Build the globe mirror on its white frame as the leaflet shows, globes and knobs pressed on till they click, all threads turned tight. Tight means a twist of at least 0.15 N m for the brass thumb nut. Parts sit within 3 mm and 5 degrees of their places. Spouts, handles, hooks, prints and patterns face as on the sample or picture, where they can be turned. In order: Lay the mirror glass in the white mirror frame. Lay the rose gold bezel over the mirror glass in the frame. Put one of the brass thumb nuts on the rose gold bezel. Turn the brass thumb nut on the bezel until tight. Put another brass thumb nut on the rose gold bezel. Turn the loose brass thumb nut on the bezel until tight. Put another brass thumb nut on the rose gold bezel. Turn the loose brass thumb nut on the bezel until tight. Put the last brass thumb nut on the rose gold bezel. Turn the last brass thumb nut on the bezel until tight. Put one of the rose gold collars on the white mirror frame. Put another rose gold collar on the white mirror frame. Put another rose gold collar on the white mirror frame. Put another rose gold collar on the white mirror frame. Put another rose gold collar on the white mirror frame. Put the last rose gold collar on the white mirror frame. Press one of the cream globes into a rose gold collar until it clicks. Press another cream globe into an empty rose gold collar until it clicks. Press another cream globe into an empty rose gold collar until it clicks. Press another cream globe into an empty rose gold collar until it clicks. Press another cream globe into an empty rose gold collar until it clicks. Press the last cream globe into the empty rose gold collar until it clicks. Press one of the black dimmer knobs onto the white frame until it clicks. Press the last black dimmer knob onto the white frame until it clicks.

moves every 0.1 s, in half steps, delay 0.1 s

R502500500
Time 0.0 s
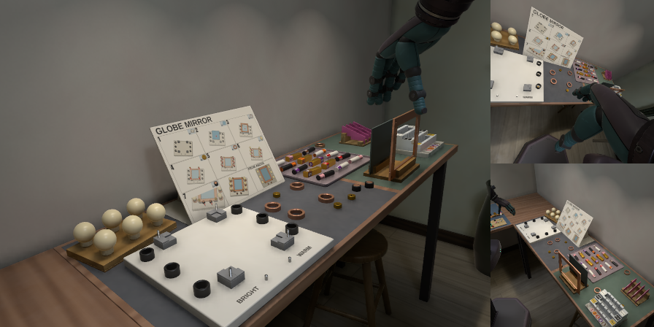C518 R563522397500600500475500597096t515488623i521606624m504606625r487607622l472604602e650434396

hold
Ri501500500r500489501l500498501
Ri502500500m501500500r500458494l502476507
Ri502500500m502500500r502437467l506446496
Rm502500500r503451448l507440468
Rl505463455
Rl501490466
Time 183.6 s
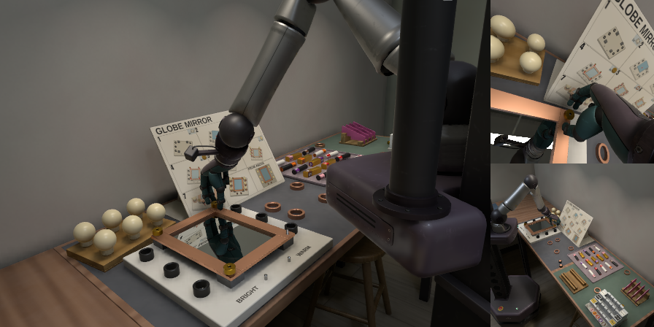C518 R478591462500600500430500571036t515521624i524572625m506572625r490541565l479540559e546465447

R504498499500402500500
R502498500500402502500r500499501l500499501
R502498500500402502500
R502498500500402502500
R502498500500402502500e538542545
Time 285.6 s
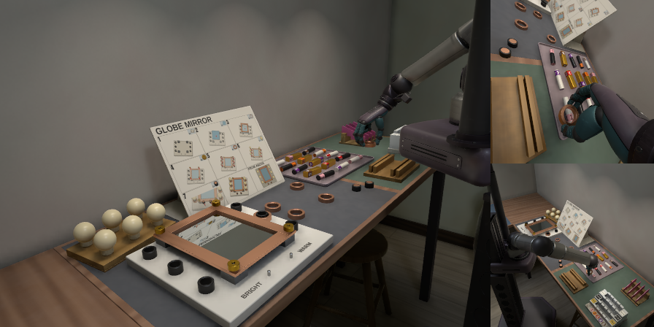C518 R609586567500600500400500495040t515518624i524573625m506573625r490541557l479541552e685480522

R393490409500512500500
R393492409500510500500r500502499
R393492409500510500500
R393492409500510502500
R393492409500510502500
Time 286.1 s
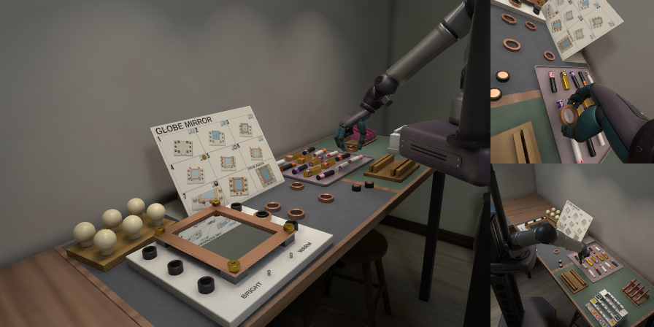C518 R585584547500600500400500504040t515518624i524573625m506573625r490543556l478541551e669471523

R393494409500510500500
R393494409500512500500
R393496409500512500500
R393496409500512500500
R395496409502510500500
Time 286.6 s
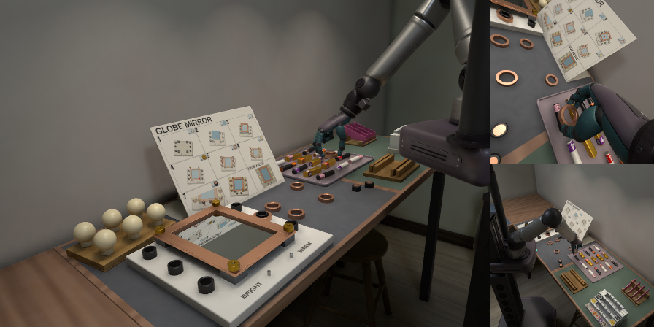C518 R564584530500600499401500512040t515518624i524573625m506573625r490543556l478541551e643462522

R395496409502510500500
R395496409501510502500
R393498409500510502500
R393498409500510500500
R393498409500510500500
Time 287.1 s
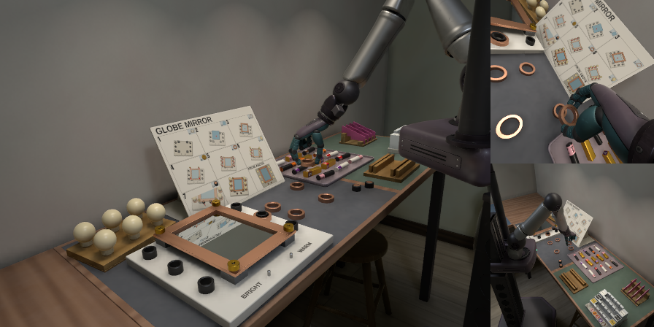C518 R540584510500600499402500520040t515518624i524573625m506573625r490543556l478541551e614457510

R393500409502510500500
R393500409502512500500
R393502409502512500500e393506380
R394504407500510500500e401514369
R396506407500510502500
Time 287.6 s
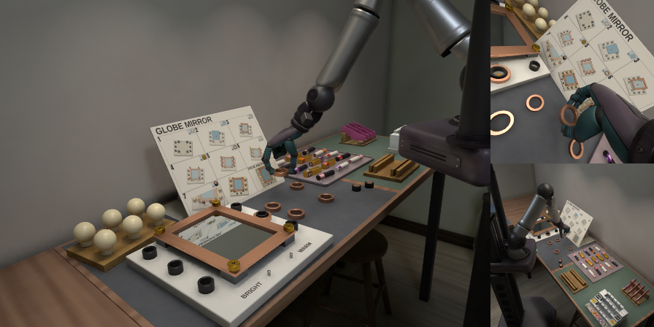C518 R517584492501600500404501528040t515518624i524573625m506573625r490543556l478541551e590457486

R396510407500510502500
R396512407501510502500
R399516410502510500500
R411522419501508502500
R426524434e459576347
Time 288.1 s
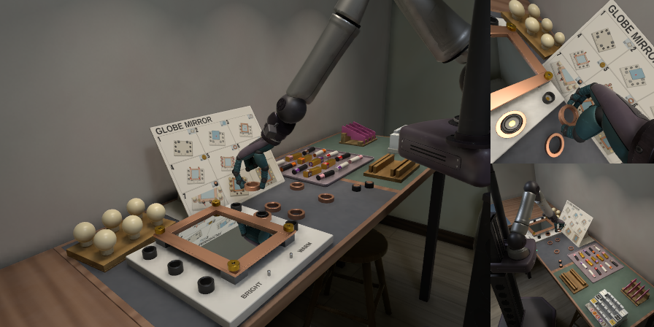C518 R498588476501600499406501534040t515518624i524573625m506573625r490543556l478541551e574466449

R455518459501502502500e475556411
R478510480e487532455
Rt500518496e496514484
hold
hold
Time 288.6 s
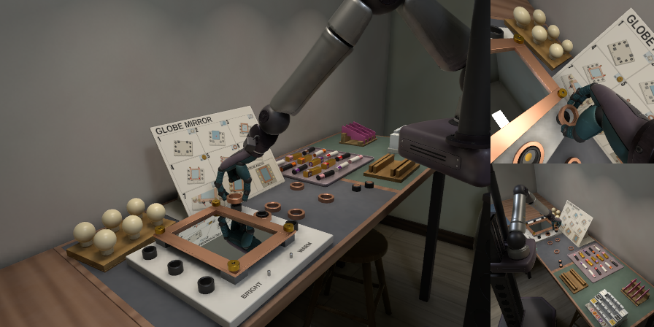C518 R490591469500600500407500536040t515518624i524572625m506573625r490543556l478541551e571473438

hold
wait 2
R504500501
R505500503
R507500504
R505500503
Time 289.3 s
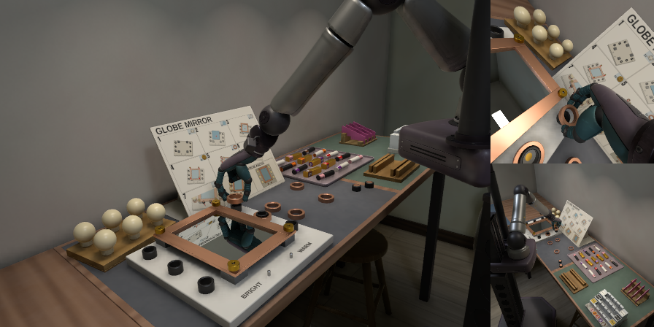C518 R490591469500600500407500536040t514518624i524572625m506573625r490543556l478541551e571473439

hold
hold
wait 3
R502508499
R501518496
R501524496
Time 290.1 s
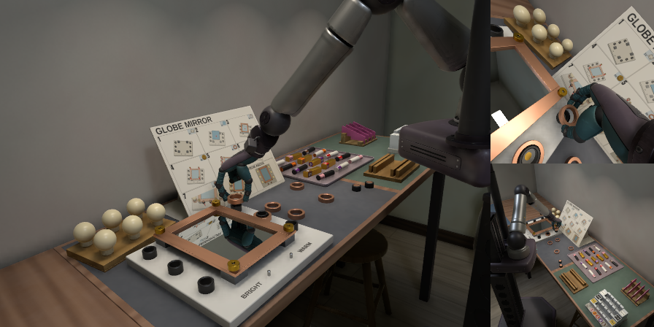C518 R490592469500600500407500536040t514518624i524572625m506573625r490543556l478541551e570473441

R502526499
R502526500
R502526499
R502518500
hold
